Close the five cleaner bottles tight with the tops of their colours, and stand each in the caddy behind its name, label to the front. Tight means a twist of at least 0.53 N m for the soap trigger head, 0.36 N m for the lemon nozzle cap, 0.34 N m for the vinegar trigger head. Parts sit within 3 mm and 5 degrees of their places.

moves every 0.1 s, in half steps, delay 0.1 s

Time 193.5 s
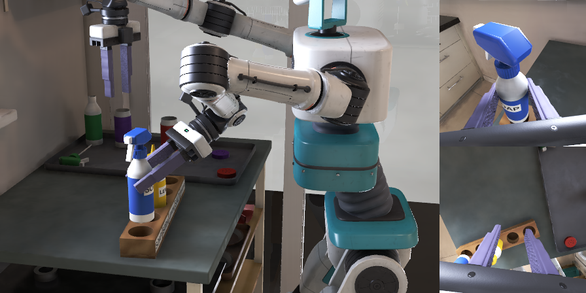C519 R435610668500600500560500580048e497567703 L451641594422553466460500592052e491570552

L497534497500488500500
L496538496500488500500
L499528499
L500520500
L500518500
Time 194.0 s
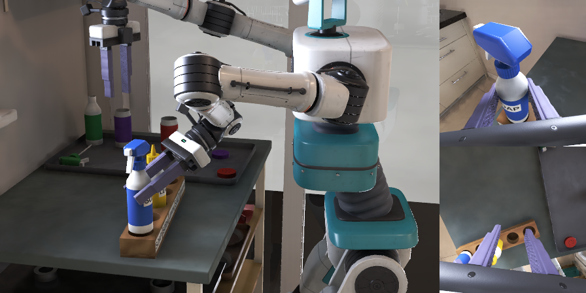C519 R435610668500600500560500580048e497567703 L450648593425553461454500589052e487576556

L500512500
hold
hold
L500502500
L500506500e498498507
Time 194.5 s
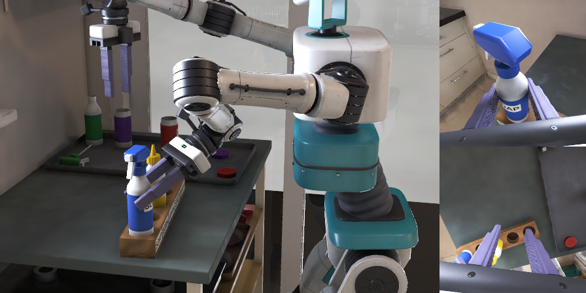C519 R435610668500600500560500580048e497567703 L450651593425553461454500589052e487577556

L500514500
L500526500
L500534500
L500528500
L501518501500500500515
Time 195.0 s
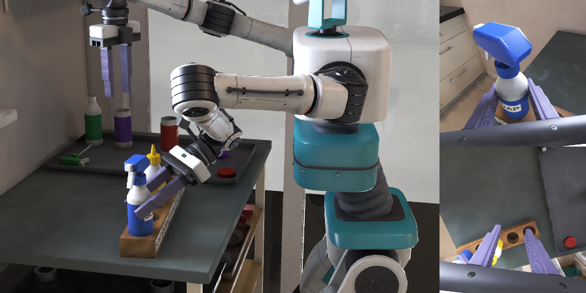C519 R435610668500600500560500580048e497567703 L450657593425553461454500589052e486581558

L501508501500500500513
hold
hold
hold
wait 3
L497500500
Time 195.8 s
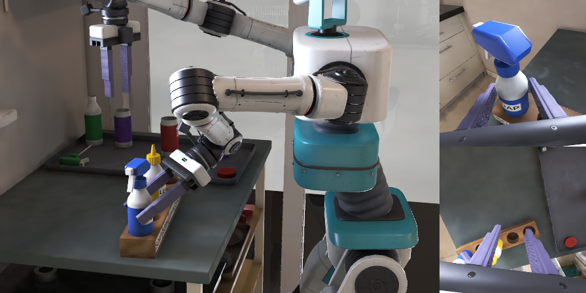C519 R435610668500600500560500580048e497567703 L450658593425553461454500589065e485582559

hold
hold
hold
R511510506500500500524 L511488506
R526522517e499514564 L526474514e495486513
R543536532500498500500e506514592 L546456526e495480524
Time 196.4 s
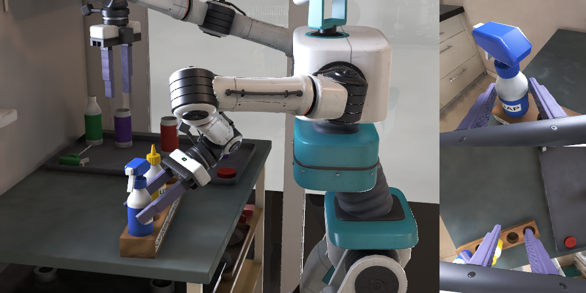C519 R436611668500600500560500580050e496569710 L452657594425553461454500589065e485581560

R558546539e515514605 L559442532e493474536
R570558544499498499500e522524610 L565432535e496440561
R580564549 L565422535e508402580
R583568552499498499500 L555432528e518404570
R583568552500496497500 L537454517500498500500e521430546
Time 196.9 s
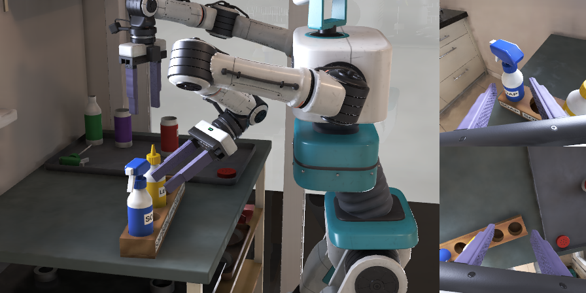C519 R455626680499600500559501581072e504576739 L468639603424552461454499589065e487563575

R581568550 L518478508e514460525
R581568550500498497500
R581570553499498499500 L500498500
R581568553499498499500
R581568550500498497500
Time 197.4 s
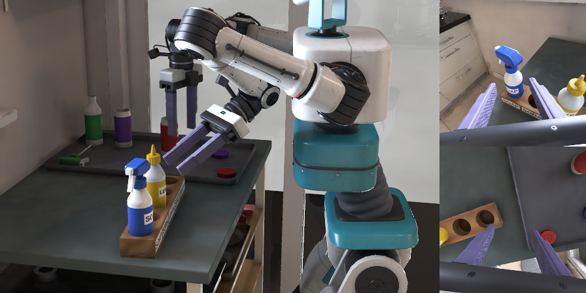C519 R475643693499600500557501582072e515585757 L472634605425553461454499589065e489557578

R581568550500496497500
R578566550
R576562547501498499500
R561550537501498499500
R540532526
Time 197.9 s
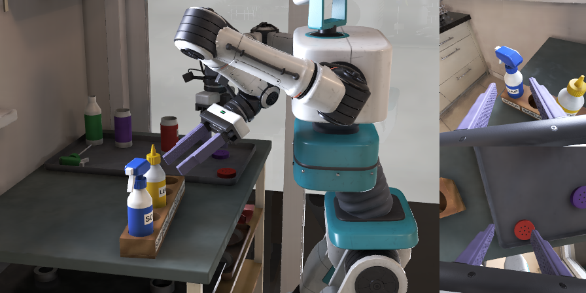C519 R500663708500600500555500584072e538594773 L472634605425553461454499589065e489557578

R521516514
R507506505
hold
hold
R500510500
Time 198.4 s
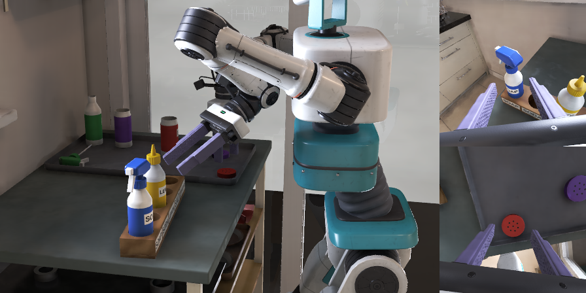C519 R503667710500600500554500584072e541595775 L472634604425553461453499589065e489557578

R501524501
R501542501
R500554500
R500546500
R501530501
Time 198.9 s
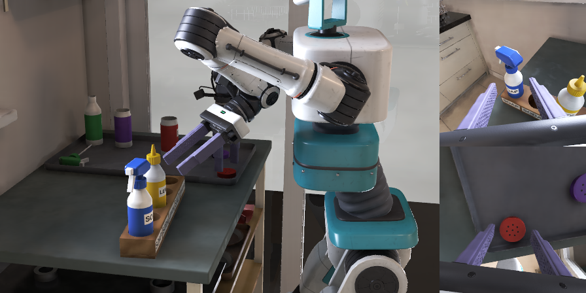C519 R504676710501600500555500584072e541599774 L472634605425553461454499589065e489557578

R501514501
R500504500
hold
R500500500500500500469
hold
hold
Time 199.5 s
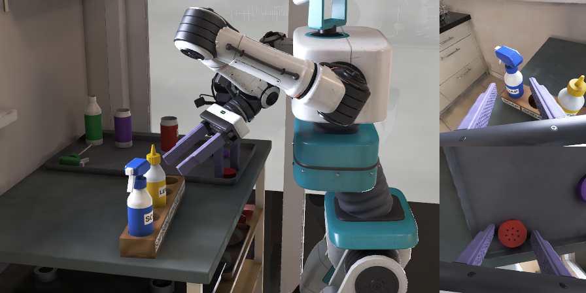C519 R504679710500600500555500584072e541599774 L472634605425553461453499589065e489557578

hold
hold
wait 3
R499486499
R499468499
R500444500
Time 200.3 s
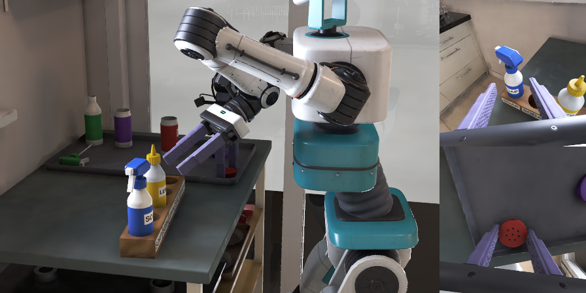C519 R503677710500600500554500584054e541598774 L472634605425553461453499589065e489557578

R500424500
R500416500
R501418501
R501438501
R501462499
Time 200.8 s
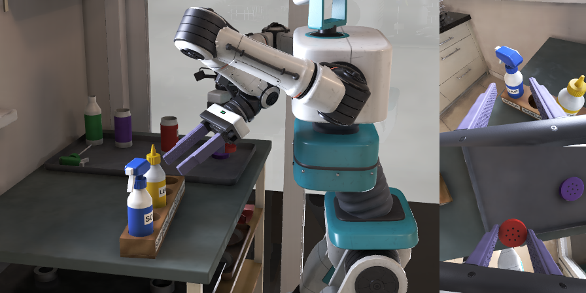C519 R504656710500600500555500584054e542592775 L472634604425553461453499589065e489557578

R499484499
hold
R500500500
hold
hold
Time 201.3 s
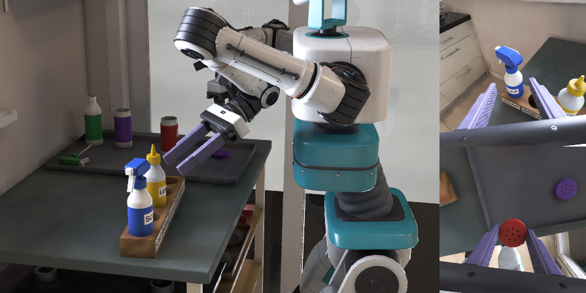C519 R504653710500600500554500584054e541591775 L472634605425553461454499589065e489557578

hold
B500500505
B500500519
B500500534
L500502497 B500500541
B500500534
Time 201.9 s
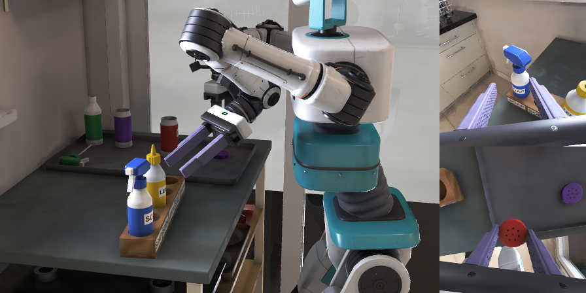C519 R499653705500600500548500588054e530591771 L475634597428553455447499585065e495558571

B500500517
L500498503
hold
hold
R500500500
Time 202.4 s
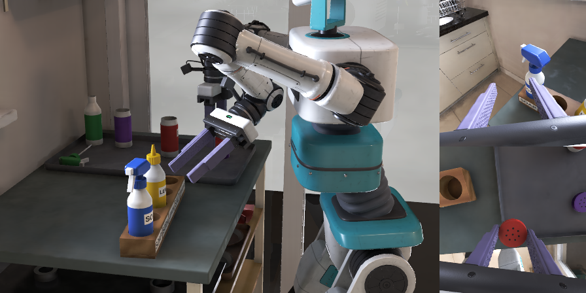C519 R496653701500600500544500590054e526591770 L477634592430553452443499582065e497557568

hold
hold
R491496514
R479492530
R462486556
R447480578
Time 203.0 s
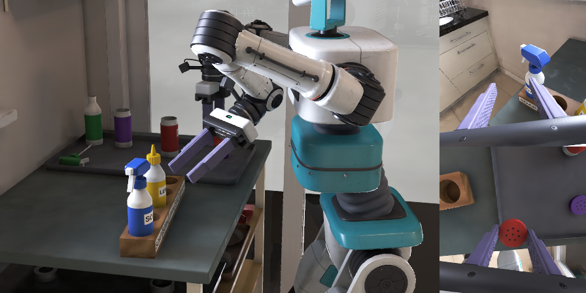C519 R493652706500600500544500590054e530591772 L477634592430553452443499582065e497557568

R438478589
R435478595
R434476596
R434476596
R434476596
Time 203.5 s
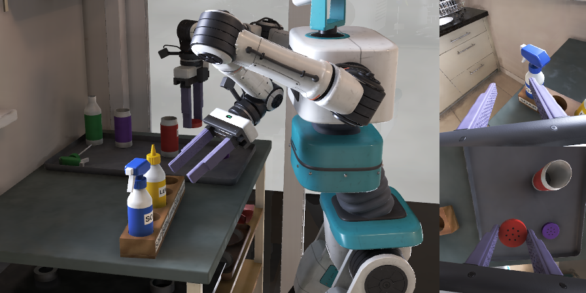C519 R475645731501600499544500590054e536590774 L477634592430553452443499582065e497557568

R435478592
R443490582e481492491
R452506569e481492491
R471516540
R488518514
